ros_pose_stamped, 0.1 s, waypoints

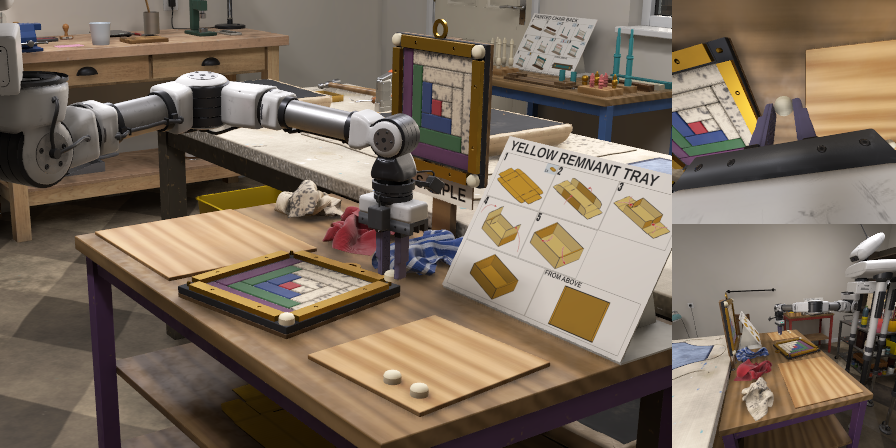R 803 -21 91, 0 0 -100, 52 -85 0, 25. Base. Camera 297 -1573 642, 25 93 -28, 97 -25 0
pose: {position: {x: 0.8034, y: -0.0212, z: 0.0907}, orientation: {x: 0.963, y: 0.271, z: 0.000, w: 0.001}}
gripper: {position: 0.0247}
base: {forward: 0.0000, left: 0.0000, turn_left: 0.000}

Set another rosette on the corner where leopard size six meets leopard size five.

pose: {position: {x: 0.8267, y: 0.0248, z: 0.0855}, orientation: {x: 0.961, y: 0.276, z: 0.004, w: -0.003}}
gripper: {position: 0.0000}
base: {forward: 0.0001, left: -0.0003, turn_left: -0.001}
